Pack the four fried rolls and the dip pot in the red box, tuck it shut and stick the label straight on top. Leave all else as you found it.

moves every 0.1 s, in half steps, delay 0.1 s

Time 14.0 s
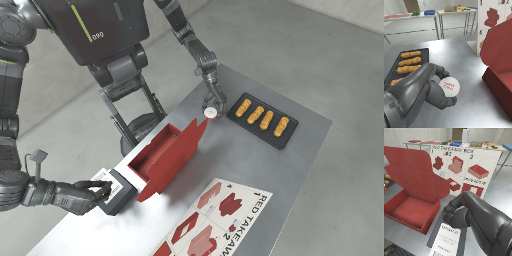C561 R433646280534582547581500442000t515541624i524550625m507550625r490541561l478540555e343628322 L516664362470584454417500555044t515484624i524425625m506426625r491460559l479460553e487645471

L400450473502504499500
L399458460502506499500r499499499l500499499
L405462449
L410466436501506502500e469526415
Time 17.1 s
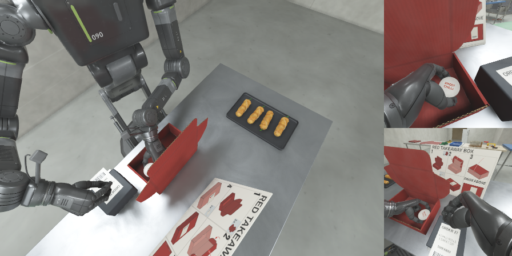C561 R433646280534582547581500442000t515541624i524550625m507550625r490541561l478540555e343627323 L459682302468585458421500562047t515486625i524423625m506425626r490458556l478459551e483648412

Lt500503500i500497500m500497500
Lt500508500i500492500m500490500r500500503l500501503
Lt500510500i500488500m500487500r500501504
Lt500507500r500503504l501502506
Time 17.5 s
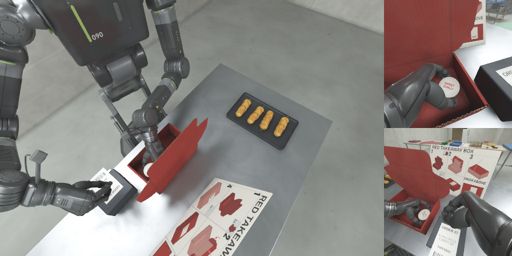C561 R433646279534582547581500442000t515541624i524550625m507550625r490541561l478540555e343627323 L459682301468585458421500562063t515493625i524415625m506415626r490458559l478459553e483648411

L501498502r500501505
Lr500500504l500500503
Lr500499503l500500502
Lr500500502l500500502
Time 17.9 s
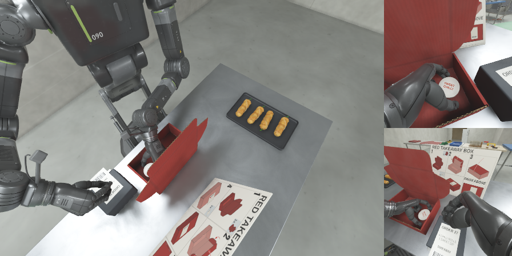C561 R433646279534582547581500442000t515541624i524550625m507550625r490541561l478540555e343627323 L459682301468585458421500562072t515497625i524410625m506410625r490459564l478461558e483648411

Lr500500502
hold
Lr500500501
L501496502
hold
L501490502
L501480502
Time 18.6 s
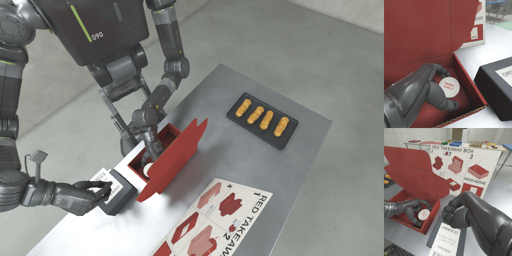C561 R433646279534582547581500442000t515541624i524550625m507550625r490541561l478540555e343627323 L459682302468585458421500562072t515497625i524410625m506410625r490459566l478461559e483648411

L501458502
L501438502
L501422502e511490480
L499414503e512488476
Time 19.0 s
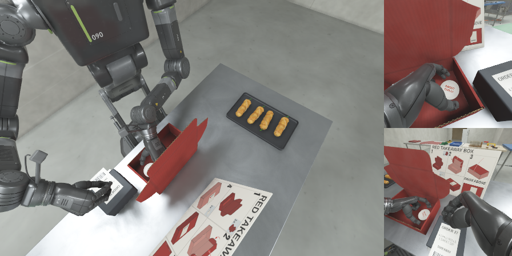C561 R433646280534582547581500442000t515541624i524550625m507550625r490541561l478540555e343627323 L459673302468585458421500562072t515497625i524410625m506410625r490459566l478461559e484647410

L499422503
L498440501
L501464502
hold
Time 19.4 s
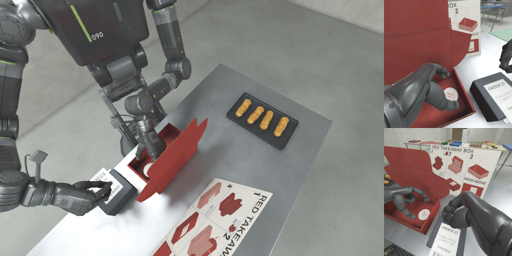C561 R433646279534582547581500442000t515541624i524550625m507550625r490541561l478540555e343627323 L458660302468585458421500562072t515497625i524410625m506410625r490459566l478461559e485645406

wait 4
L501498502
hold
hold
B498504498
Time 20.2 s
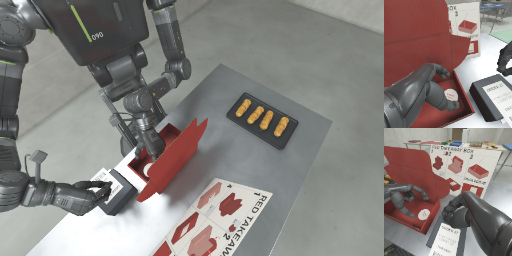C561 R433646279534582547581500442000t515541624i524550625m507550625r490541561l478540555e343627323 L458659302468585458421500562072t515497625i524410625m506410625r490459566l478461559e485645406

B493515491
L502498506 B486529483
Rm499498499 B480541476
B477548472
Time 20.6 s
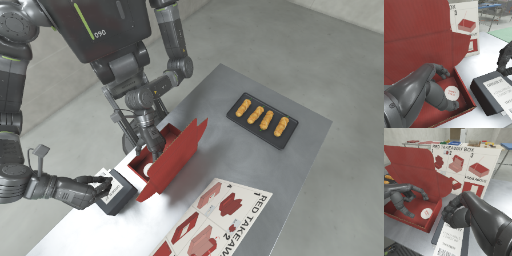C561 R433646288536582545579500438000t515541624i524550625m507550625r490541561l478540555e345627336 L459659310466585460424500565072t515497625i524410625m506410625r490459566l478461559e491645414

B477548472
B481540477
B488525485
hold
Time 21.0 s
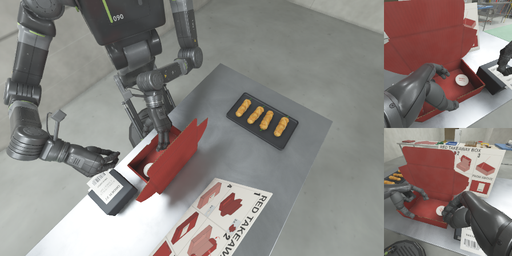C561 R435645307539582542574499433000t515541624i524550625m506550625r490541561l478540555e349627357 L462659326463585461428501570072t515497625i524410625m506410625r490459566l478461559e499645425

hold
hold
hold
L506496508
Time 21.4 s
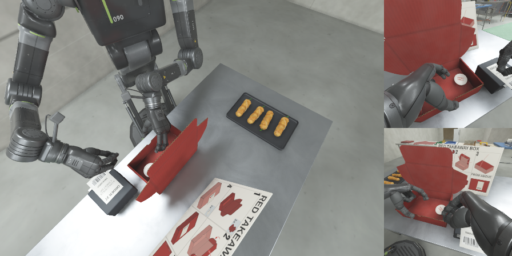C561 R433646303539581543574500433000t515541624i524550625m506550625r490541561l478540555e349627357 L460659323464585462428500570072t515497625i524410625m506410625r490459566l478461559e499645425

hold
hold
hold
hold
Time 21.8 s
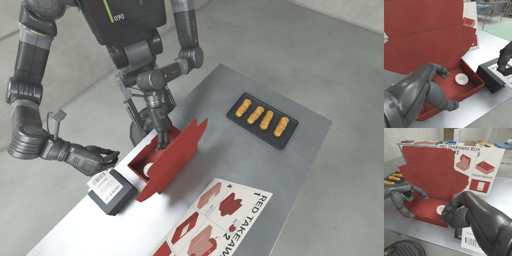C561 R434646305539582542574500433000t515541624i524550625m506550625r490541561l478540555e349627357 L461659325463585462428500570072t515497625i524410625m506410625r490459566l478461559e499645425

hold
hold
R502496490500498500500 L515498515t500497500i500504500m500504500
R500496474500496500500 L528498530497498499500t500492500i500510500m500510500
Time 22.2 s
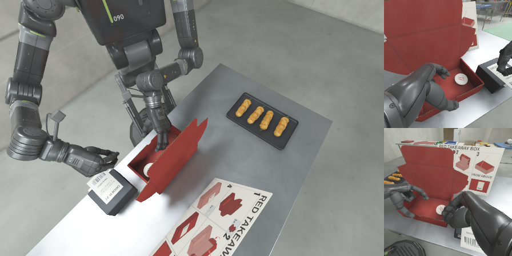C561 R434646304539582543574500433000t515541624i524550625m506550625r490541561l478540555e349627357 L462659325463585462428500570070t515496625i524411625m506410625r490459566l478461559e500645426

R499494446500494500500 L549498551497496499500t500489500i500512500m500512500
R498494427498492501500 L566498566497496497500t500490500i500506500m500510500
R498492416498490501500 L582498578497494497500t500497500i500505500e562508580
R497494419499490503500 L588498580497494497500t500498500e566502585
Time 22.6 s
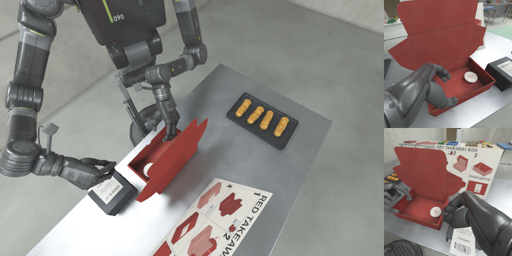C561 R433645290536582545578500438000t515541624i524550625m506550625r490541561l478540555e356624348 L475659338466585459426503567048t515486625i524422625m506424625r490459566l478461559e508648438

R498494434500492500500 L595498577497494497500t500497500e569494588
R499496455500494500500 L599500571497494497500m500502500e567486589
R498496479 L605502560496494495500t500493499i500504500m500504499r500500498l501500498e568478584
L610502550496492495500t500499500i500501500m500499500r500500501l501500500e567470578
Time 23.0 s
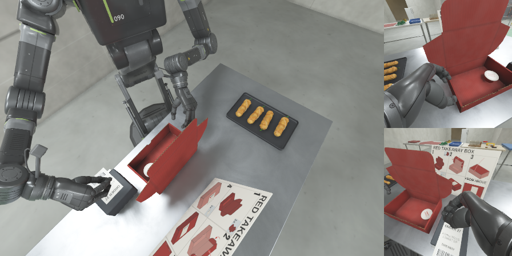C561 R433645282534581547581500441000t515541624i524550625m506550625r490541561l478540555e364620341 L492659349470584456424506564041t515482625i524425625m506426625r490459565l478461559e521645455

L615504541496492495500m500498500r500500501e565464573
L619504535495492498500i500498500e563458569
L619506526495494498500e558456562
L621506521496494495500e554454551
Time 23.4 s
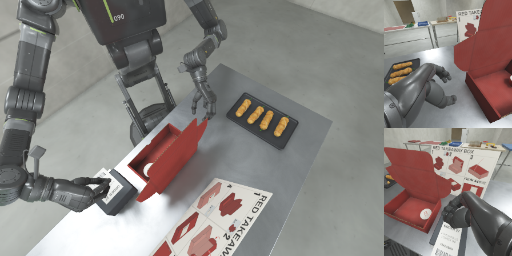C561 R432645282534582546581500441000t515541624i524550625m506550625r490541561l478540555e364620341 L514660356474584452421510561043t515482625i524424625m506424625r490460566l479461559e533638468

L621508515496494495500e547454541
L621508510496492495500e542456534
L622510506495492498500
L620508502494494496500
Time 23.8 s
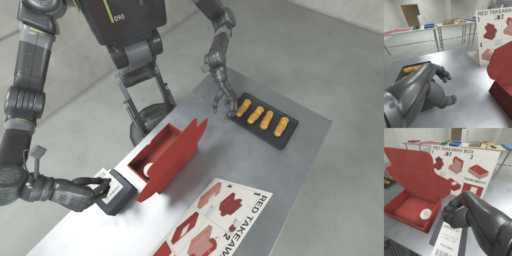C561 R432645282534582546581500441000t515541624i524550625m506550625r490541561l478540555e364620341 L540662358478583448418514556043t515482625i524424625m506424625r490459566l479461559e541629475

L620510502496494495500
L620512502496494495500
L622514501497492497500
L619514500497492497500e525472492
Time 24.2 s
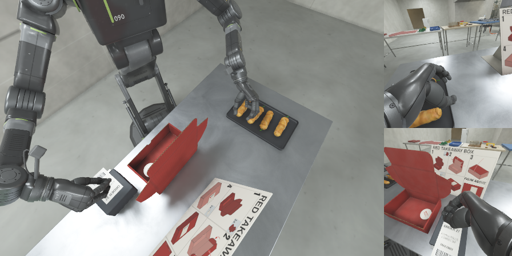C561 R432645282534582546581500441000t515541624i524550625m506550625r490541561l478540555e364620341 L560665358482582446417517553043t515482625i524424625m506424625r490459566l479461559e546624476

L618512503496492495500e525474487
L617514505496494495500
L619516511496494495500
L618516513494494496500
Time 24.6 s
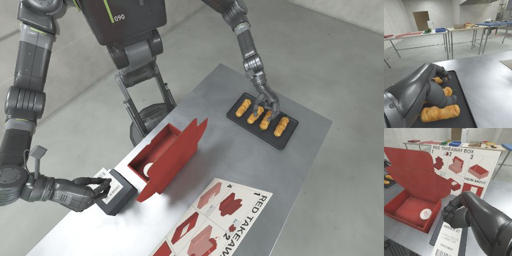C561 R433645282534582546581500441000t515541624i524550625m506550625r490541561l478540555e363620341 L583668359486581443415520549043t515482625i524424625m506424625r490459566l479461559e551619473

L612516514496492495500
L605516513496492495500
L580512510
L556508509497496499500
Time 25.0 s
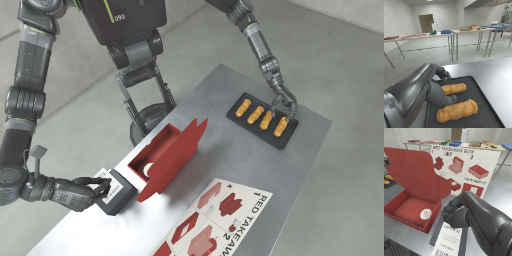C561 R433645282534582546581500441000t515541624i524550625m506550625r490541561l478540555e363620341 L603671361490580440414523545043t515482625i524424625m506424625r490459566l479461559e555614468

L528502506
hold
hold
hold
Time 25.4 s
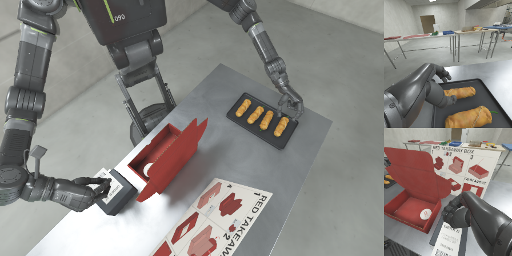C561 R433645282534582546581500441000t515541624i524550625m506550625r490541561l478540555e363620341 L607672361491579440413524544043t515482625i524424625m506424625r490459566l479461559e556612466

hold
hold
hold
R497498503 L496496502
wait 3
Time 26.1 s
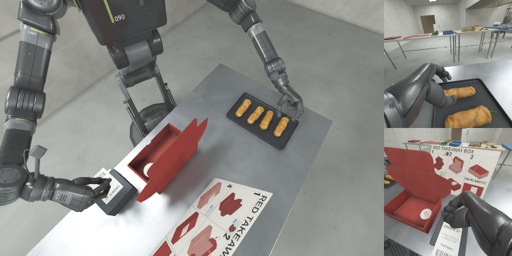C561 R432645282534582546581500441000t515541624i524550625m506550625r490541561l478540555e363620341 L607672361491579440413524544043t515482625i524424625m506424625r490459566l479461559e556613466

hold
L495506493
L492518486
L488534477499502498500
L488542472
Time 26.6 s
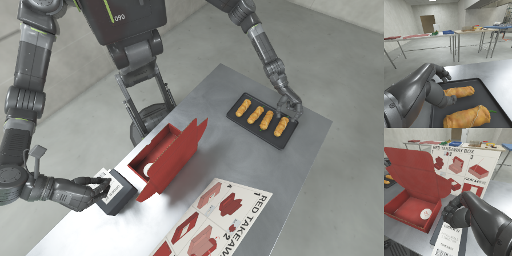C561 R432645282534582546581500441000t515541624i524550625m506550625r490541561l478540555e363620341 L606674360491579440413524544043t515482625i524424625m506424625r490459566l479461559e555615463

L488540472
L492528480
L495512489500500500500
hold
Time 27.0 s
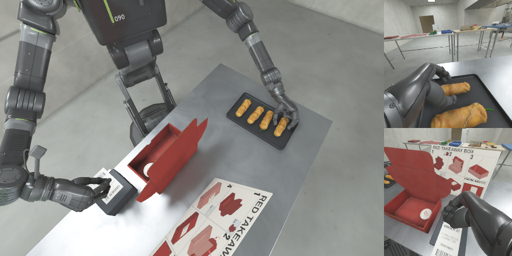C561 R432645282534582546581500441000t515541624i524550625m506550625r490541561l478540555e363620341 L604681354491579440414524545043t516482625i524424625m506424625r490459566l479461559e553618457

L498500501
hold
hold
Lt499494500i500506500m500505500
Lt499488500i500511500m500511500
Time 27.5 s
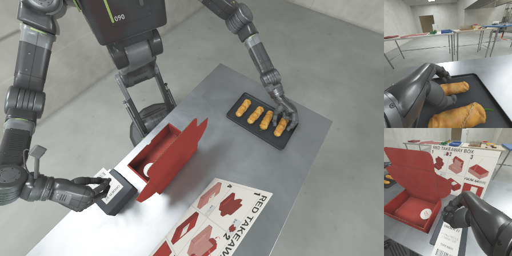C561 R432645282534582546581500441000t515541624i524550625m506550625r490541561l478540555e363620341 L604681354491579440414524545037t516479625i524427625m506427625r490459566l479461559e553618457

Lt499488500i500512500m500512500
Lt500499500i500499500m500499500
L499498503t500496498i499498499m500500498r500500498l500500499
Lt501491497i499500499m500502498r500500497l500500497
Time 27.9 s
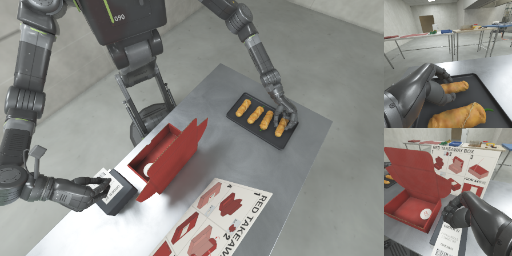C561 R432645282534582546581500441000t515541624i524550625m506550625r490541561l478540555e363620341 L604682354491579440414524545030t515475625i524431625m506429625r490459566l479461559e553619457

L499488503t500493498
L501472502t500492498i500505499m500506499r500500497l501500497
L499446503r500500497
L492418501r500500497l501499498
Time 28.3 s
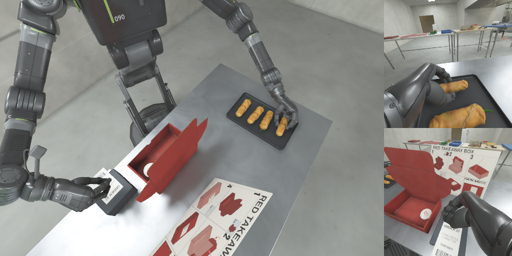C561 R432645282534582546581500441000t515541624i524550625m506550625r490541561l478540555e363620341 L604677354491579440414524545026t516473624i523433625m506430625r490460562l479461555e554617459

L468410507500502500500t500492498r500500497l500500498e514472550
L432422513503504501500l500500498
L400446520503506501500r500499497l500500498
L384460523503506501500
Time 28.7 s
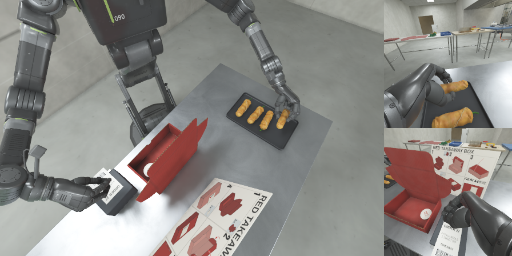C561 R432645282534582546581500441000t515541624i524550625m506550625r490541561l478540555e363620341 L594663357490580441415523547025t516472624i523434625m507431625r490459559l479460553e554615470

L380470524503506501500
L377474523503506501500t500493499m500505499r499499498l500499499
L377478521503506501500
L376480519501506502500
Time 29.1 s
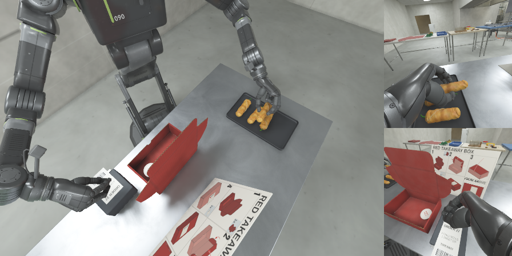C561 R432645282534582546581500441000t515541624i524550625m506550625r490541561l478540555e363620341 L571658361488581443416522550024t516472624i523434625m507432625r490458556l479459551e550617479

L376482519503506501500t500492498i500504499m499505498r500499499l500499499e481516521
L374484516503506501500e479520513
L374486509503506501500
L373490503503506503500
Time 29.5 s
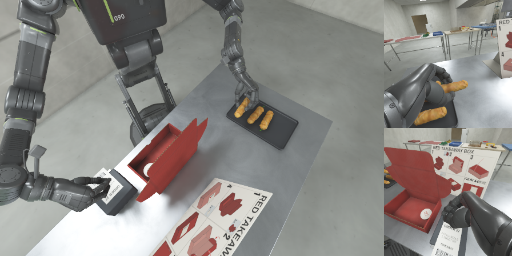C561 R432645282534582546581500441000t515541624i524550625m506550625r490541561l478540555e363620341 L548655364486582444418521553023t516472624i524434624m506432625r490457556l478458551e546622482

L375492496503506503500
L378492488503506501500
L378494477503506501500e450562447
L382496467e446562434
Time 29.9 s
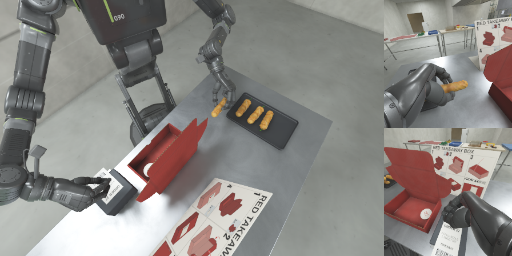C561 R432645282534582546581500441000t515541624i524550625m506550625r490541561l478540555e363620341 L524654361483583446420520556023t516471624i524435624m506432625r490457556l478458550e537633476

L386498455503504501500e438560420
L388500445501504502500e431556412
L395502435501506502500e428546406
L400504427e429538402
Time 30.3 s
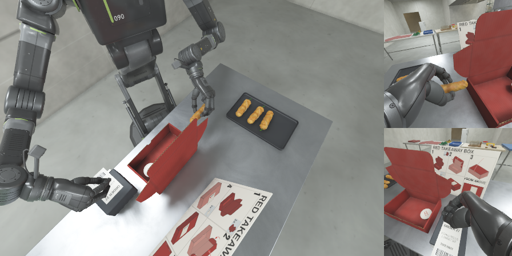C561 R432645282534582546581500441000t515541624i524550625m506550625r490541561l478540555e363620341 L502654351481583448421518558023t516471624i524435624m506432625r490457556l478458550e524644459

L409502421502504499500e430526399
L414502414e430514399
L421504409e432504400
L424506406501502502500e434496404
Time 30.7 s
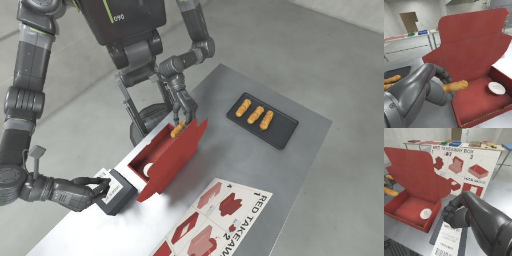C561 R432645282534582546581500441000t515541624i524550625m506550625r490541561l478540555e363620341 L485655335480584449422518560023t516471624i524435624m506432625r490457556l478458550e511647440

L433520413e442492418
L454540426
L481566445500502500500
L506584463
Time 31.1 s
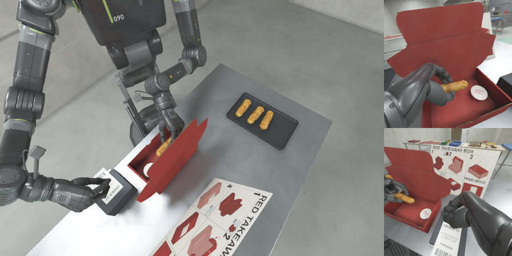C561 R432645282534582546581500441000t515541624i524550625m506550625r490541561l478540555e363620341 L475662319479584450423517561023t516471624i524435624m506432625r490457556l478458550e502646427

L518586482
L518574492
L513556499e500502504
L507542501e501500502
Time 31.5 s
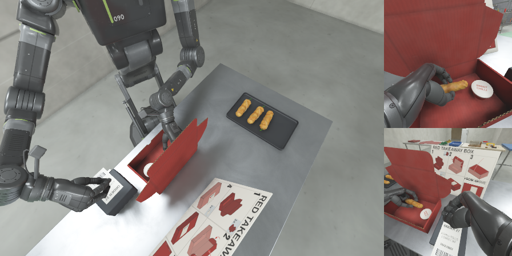C561 R432645282534582546581500441000t515541624i524550625m506550625r490541561l478540555e363620341 L478677316479584450423517561023t516471624i524435624m506432625r490457556l478458550e501646428

L505528502
Lt499493499i499504500m501505499
hold
hold
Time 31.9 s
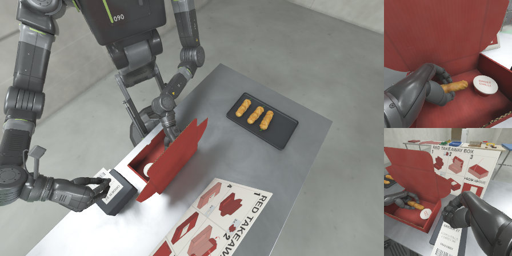C561 R432645282534582546581500441000t515541624i524550625m506550625r490541561l478540555e363620341 L478681316479584450423517561023t515472624i523435625m507432625r490457556l478458550e501646428

Lt500491498i499504499m500506499
hold
hold
L502498504
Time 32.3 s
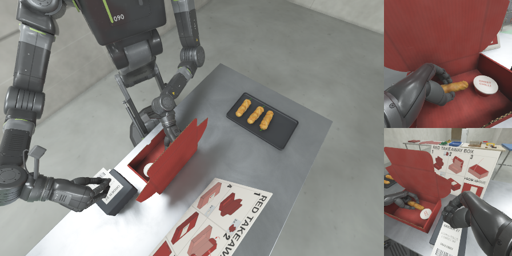C561 R432645282534582546581500441000t515541624i524550625m506550625r490541561l478540555e363620341 L478681316479584450423517561023t515472624i523436625m507433626r490457556l478458550e501646428

hold
hold
hold
Lt500492498i500503499m500504498
L500498504t500497500i500501500m500501500
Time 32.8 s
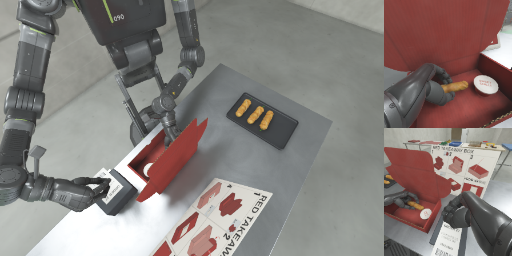C561 R432645282534582546581500441000t515541624i524550625m506550625r490541561l478540555e363620341 L479681316479584450423517561022t515472624i523436625m507433625r490457556l478458550e501646429

L498496505t500501500i500499500m500499500
L498494505t500501500i500498500m500499500
L497480503t500502500i500498500m500498500
L498462505t500502500i500497500m500498500
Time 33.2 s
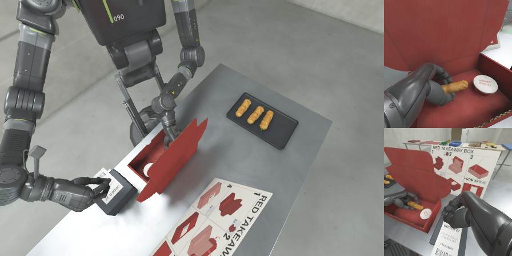C561 R432645282534582546581500441000t515541624i524550625m506550625r490541561l478540555e363620341 L478680316479584450423517561026t515474625i523434625m507431626r490457556l478458550e501646429

L491434510t500506500i500494500m500495500r500501502l500501501
L486416519i500494500r500503503l501503503e505498496
L485406537r500502506l500501504e508500503
L497412555501498502500m499499500r500501504l500501503e516504517
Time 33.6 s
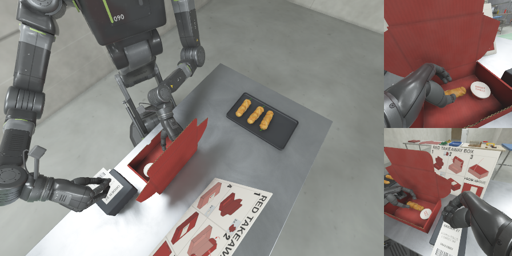C561 R432645282534582546581500441000t515541624i524550625m506550625r490541561l478540555e363620341 L476663321479584450423517561038t515479625i523427625m507426626r490460560l478460554e502646429

L526442578502498504500l500500505e533508547
L556476592502498504500r500499504e550510574
L578498598502500504500i500499500l501500504e565506592
L589504593502498506500e571496596
